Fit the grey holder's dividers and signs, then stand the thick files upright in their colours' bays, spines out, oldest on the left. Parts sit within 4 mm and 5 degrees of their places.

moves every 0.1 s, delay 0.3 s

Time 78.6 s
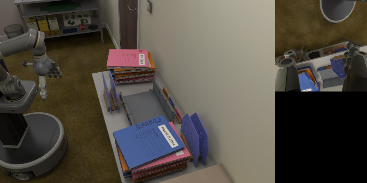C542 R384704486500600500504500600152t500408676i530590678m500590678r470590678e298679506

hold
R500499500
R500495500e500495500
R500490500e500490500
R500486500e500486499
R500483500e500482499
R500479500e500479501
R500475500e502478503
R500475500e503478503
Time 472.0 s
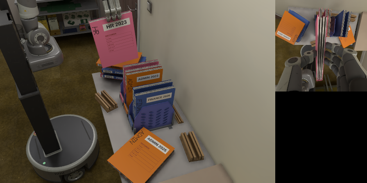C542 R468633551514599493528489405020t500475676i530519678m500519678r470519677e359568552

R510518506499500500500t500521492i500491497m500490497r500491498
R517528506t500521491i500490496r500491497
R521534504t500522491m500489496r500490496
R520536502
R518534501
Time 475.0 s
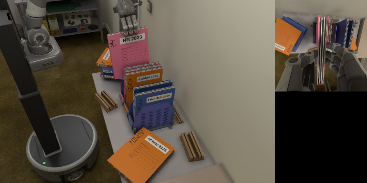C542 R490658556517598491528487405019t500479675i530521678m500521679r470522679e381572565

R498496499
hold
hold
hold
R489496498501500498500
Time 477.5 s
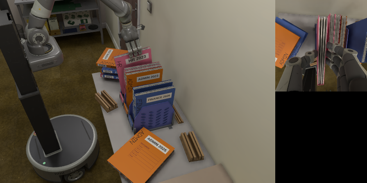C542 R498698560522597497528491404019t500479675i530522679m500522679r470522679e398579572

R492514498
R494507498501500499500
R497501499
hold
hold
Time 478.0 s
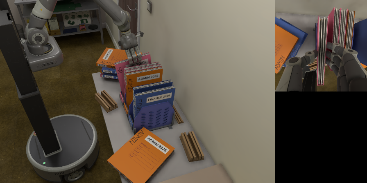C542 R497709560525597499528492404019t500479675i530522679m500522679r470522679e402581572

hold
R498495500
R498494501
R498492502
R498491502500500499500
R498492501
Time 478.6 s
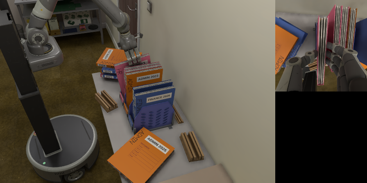C542 R496711560526597499528492404019t500479675i530522679m500522679r470522679e402581571

R499493501
hold
Rt500522489i500491497m500489497
R499496499501500500500
R499499498t500517493i500493498m500492498r500492498
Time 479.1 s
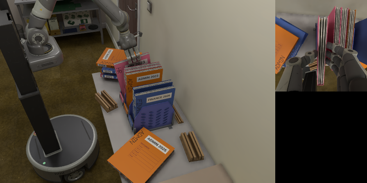C542 R496709561526596499528492404019t500479675i530522679m500522679r470522679e401580571

Rt500506498i500498499m500497499r500497499
Rt500499500i500501500m500501500r500501500
Rt500498500i500502500m500502500r500502500
Rt500497500i500503500m500503500r500503500
Rt500496500i500505500m500505500r500504500
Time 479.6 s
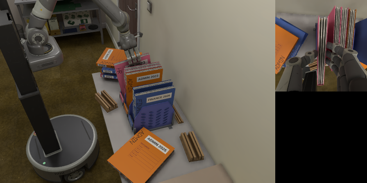C542 R496710560526597500527492404020t500479675i530522679m500522680r470523679e401581571

Ri500503499m500503499r500503499
Rt500497501i500501499m500501499r500501499
hold
Rt500498501
R500500500r500499500
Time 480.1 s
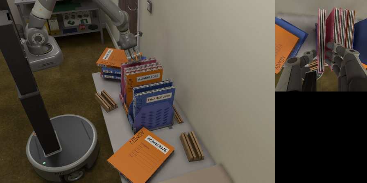C542 R496708561526596500528492404029t500475675i530527679m500527679r470527679e401580571

R500498501t500499500
R500496501
hold
hold
hold
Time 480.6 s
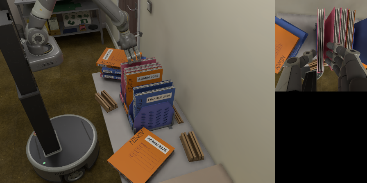C542 R496708561526596500528492404031t500472676i530526678m500527679r470526678e401580571

hold
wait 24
R502493499502499503500t500499500r500501500
R506488497505499506500t500498500i500501500m500501500r500502500
R512490494508499509500
R516494492510498511500i500502500
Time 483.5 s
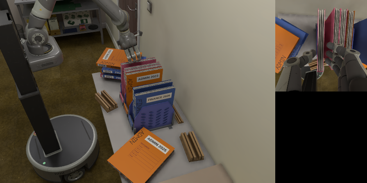C542 R496707561526597500528493404031t500472676i530526678m500527679r470526678e400580571

R519496491511498512500
R518496491512498512500
R517497491512498511500
R515499491511498511500
R511503494509498509500
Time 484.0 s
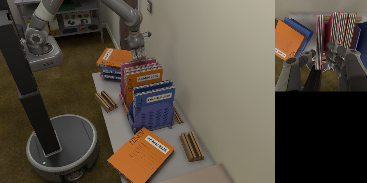C542 R503703558506598517530514406034t500470676i530528678m500527679r470528678e412586565

R506507497506499505500
R502506499503500502500
R500502500501500501500
hold
hold
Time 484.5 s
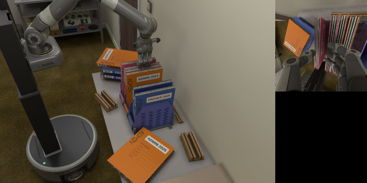C542 R509704555490594532529534410034t500470676i530529678m500527679r470528678e427600556

hold
R501505501
R502511501
R501513501
R500510501
R499505503
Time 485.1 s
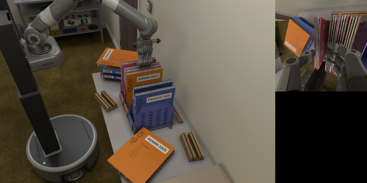C542 R509705555490594533529534411034t500470676i530529678m500527679r470528678e428601555

R498503506m500502500
R498503507m500503500r500502500
R498503507r500503500
R498502507
R498502507i500503501m500504501r500504501
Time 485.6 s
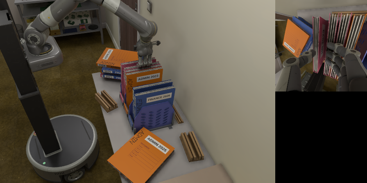C542 R509709556490594533529534411033t500470676i530527678m500526678r470526678e429602556

R498502507
R498503507m500504501
R498503507i500503501m500504501
R498503506r500504502
R499502504m500505501
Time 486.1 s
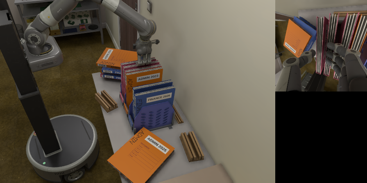C542 R508709560490594533529534410034t500470676i530527678m500527678r470527677e428601558

R499500501i500503501
R500500501
R500499501
R500497500
R500494500i500499500m500499500r500502500
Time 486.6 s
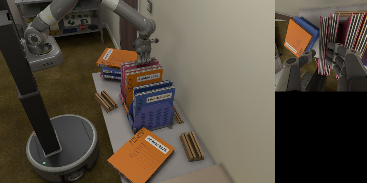C542 R507708562490594532529534410036t500470676i530529678m500530678r470529678e427600559

R500489500m500497500r500499500
R499486500r500498499
R499490500
R500496500r500498499
hold
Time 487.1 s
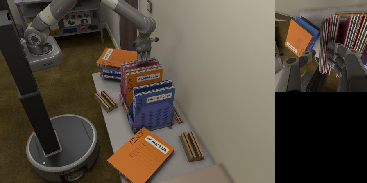C542 R507706562490594533529534411037t500470676i530529679m500530678r470531679e427599559

hold
hold
R490500510497498498500t500498500i500501500m500501500r500502500
R479500522493495496500t500497500m500502500
R469499533489492495500
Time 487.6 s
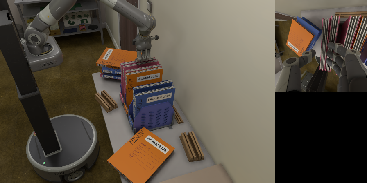C542 R507703562490594533529534411035t500470676i530529679m500529678r470528678e426598559

R464500537487491494500i500502500r500501500
R462502538487490494500r500501500
R461503539487490493500t500498500m500502500r500502500
R461504539487490493500
R462506539487490493500i500501500
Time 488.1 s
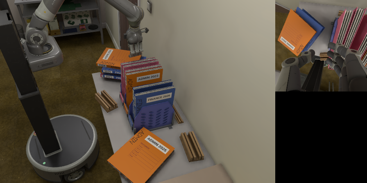C542 R493703576496599516542516411040t500467676i530531679m500530678r470530678e412588569

R463509538487490493500r500501500
R463511538488489492500t500499500i500502500m500501500r500501500
R463514539488489492500
R465516538489490492500t500498500m500502500r500502500e480499522
R467519537490491491500e484502523
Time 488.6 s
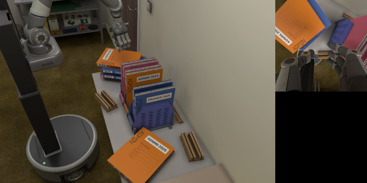C542 R472707597510599492559487420043t500466676i530532679m500532679r470532678e391578581

R468521536491491491500i500501500e484506528
R468523535491490491500
R468526535492490490500t500499500i500502500m500501500r500501500
R469529534492490489500
R469530533492489489500
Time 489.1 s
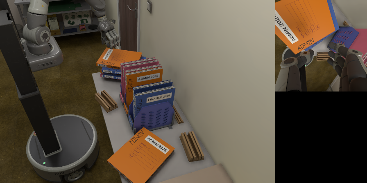C542 R453717617530593476569462438047t500464676i530534679m500534679r470534678e379579594

R470531533493489489500
R471533531494489489500
R472535530494489488500
R473537529494488488500
R477539526495488488500
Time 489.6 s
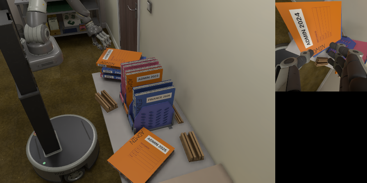C542 R436734636553580472569440460048t500463676i530535679m500535679r470535678e361592620

R483539522495488488500
R493533514496490490500
R502524505498493494500e481537511
R505513500
R503504499500499499500
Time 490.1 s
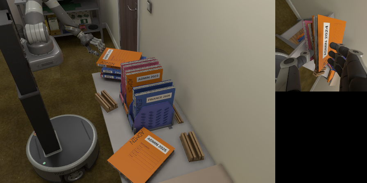C542 R425754650575562478560422482048t500463676i530535679m500535679r470535678e333622640

hold
R500500500
hold
hold
hold
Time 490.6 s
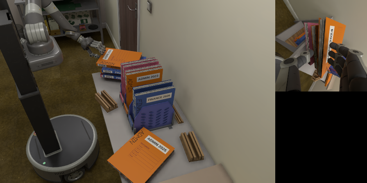C542 R426759651579558481556419486048t500463676i530535679m500535679r470535678e328633643

hold
hold
R501500500
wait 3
R509503498
R517506495500500501500
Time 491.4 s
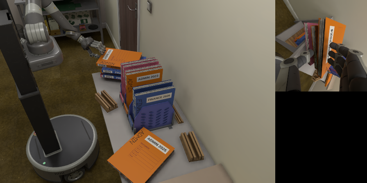C542 R426759651579558481557419486048t500463676i530535679m500535679r470535678e328633643

R519504495
R516501496
R509500497
hold
hold
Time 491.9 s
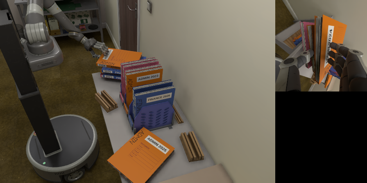C542 R433761649578559480557419486048t500463676i530535679m500535679r470535678e331635645

hold
Rt500509500i500490500m500490500r500491500
Rt500513500i500486500m500487500r500488500
Rt500509500i500486500m500487500r500488500
R501499500t500502499i500499499m500499499r500500499
Rt500508497i500498498m500498498r500500499
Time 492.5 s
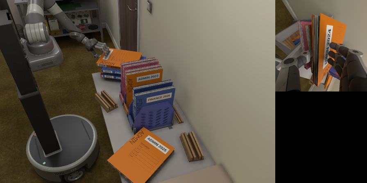C542 R435761649578559480557419486045t500465676i530533679m500533679r470533678e332636645

Rt500514495i500495497m500495497r500497498
Rt500517494i500493497m500493497r500494498
Rm500493498
Rt500516495i500492498m500492498r500493498
hold
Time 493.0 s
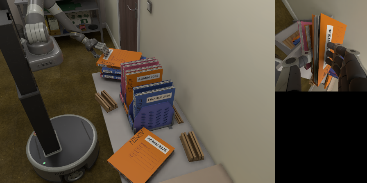C542 R435761649579559480557419486035t500468676i530527678m500527678r470527678e332636645

hold
hold
hold
R499498500
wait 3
R501485499501500503500
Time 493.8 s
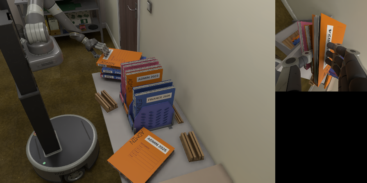C542 R435761649579558480556419486033t500470676i530527678m500526678r470526677e331636645

R502469499502500505500
R503457498502500507500
R505448498502500508500
R507444498502500509500t500512496
R508445497502500509500t500512497i500493498m500493498r500494499
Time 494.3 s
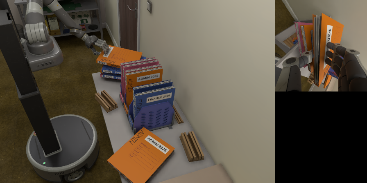C542 R435752649576562482560421485031t500471675i530525678m500525678r470525677e333629643

R510446497502500508500i500493498m500493498r500494499
R512447497502500508500t500512497
R515447496502500509500t500513496m500494498r500494498
R519448495502501509500i500494499m500494499
R521449495502501509500
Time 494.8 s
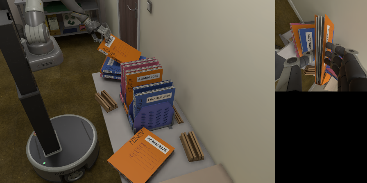C542 R440723648566574485572432483024t500475675i530521677m500522677r470522677e348595623

R523451495502500509500t500512496m500493498r500493498
R526454494503500511500i500494498
R528458492503500512500t500512496r500493498
R525459490503502512500m500493498r500492498
R518459487504504512500
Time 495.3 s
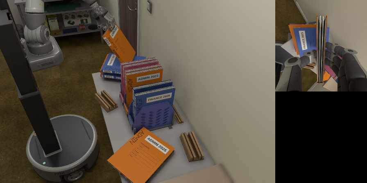C542 R452697645551585488583447480021t500476675i530520678m500520678r470521677e363577597

R513460477504507511500
R512461465503509509500r500491496
R513465457503510507500
R512468455502511506500
R510469455502511505500
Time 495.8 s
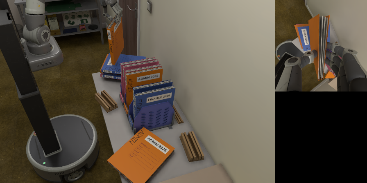C542 R462676636528596492590470469021t500477675i530520678m500521679r470522679e372573584

R508470456502510505500t500514496
R507470455501510505500
R506469455500511504500
R505469454500511503500
R503469454500510503500
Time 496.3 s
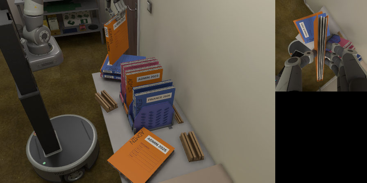C542 R468660611516599493585483450021t500475676i530519678m500520678r470520677e372570573

R502469455500510503500t500515495i500494499m500493498r500492498
R501470455500510503500
R501470455500510502500
R501471453500511501500t500516494m500492497r500491497
R501474452500511501500
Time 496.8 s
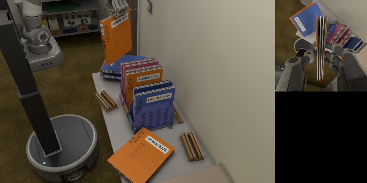C542 R471644586508599493574489434021t500476677i530519678m500519678r470520678e370569565

R503477452500511501500
R504481451500512500500
R505485450500512498500
R506489449500511497500
R506493448500511497500
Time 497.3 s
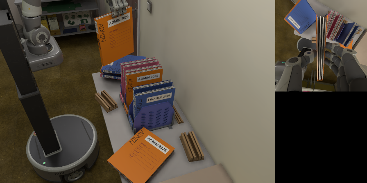C542 R472632559505600493559492420020t500476677i530519678m500519678r470520678e369568560

R507496449500511496500
R506498452500510495500
R504498459500509496500
R503498466500507496500
R502499476500505496500
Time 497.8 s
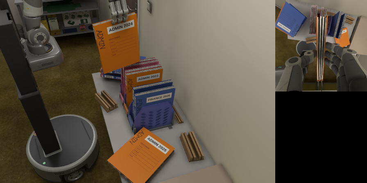C542 R476629531510599493539490409020t500476677i530519678m500519678r470520678e373569559

R500498484500504498500
R500496491
R500496498500501499500
hold
R498496501
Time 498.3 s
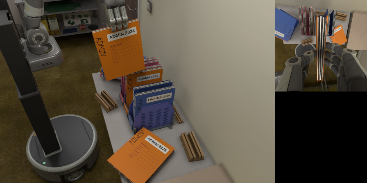C542 R478630516514599492528488405020t500476677i530519678m500519678r470520677e376569558

hold
hold
hold
hold
R498496501m500493498
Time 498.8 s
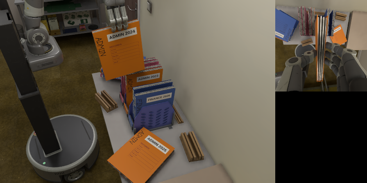C542 R478630515514599492528488405020t500476677i530519679m500519678r470520677e377569558

hold
hold
hold
hold
R499497500t500521491i500491497m500490497r500490497
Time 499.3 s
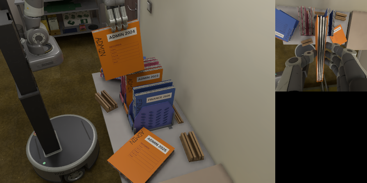C542 R478630516514599492528488405020t500476677i530519679m500519678r470520677e376569558

R499498500t500523490i500491496r500489496
Ri500490496m500489496r500488496
R499497501t500523490
hold
hold
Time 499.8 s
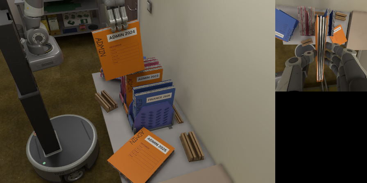C542 R478631515514599492528488405020t500476676i530519678m500519678r470520677e376569558

hold
R504508503499500499500
R510520505499501498500
R516529507
R519533507
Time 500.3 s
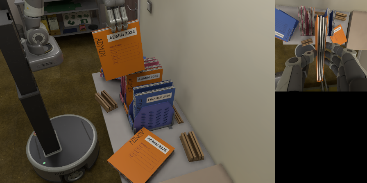C542 R478631516515599492528488405020t500476676i530519678m500519678r470519677e376569558

R520539508e524509514
R521543509e527511515
R522543510e527511512
R522543509e528512510
R522543509e529514509
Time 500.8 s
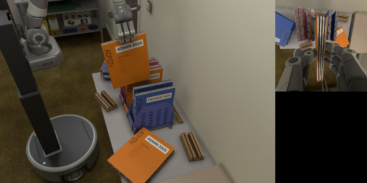C542 R488652520515598491527487405020t500476676i530518678m500519678r470519677e385572563

R522543509e529516508
R522542509e529518507
R521541509e527519506
R516534507e522516504
R510526504e516512503
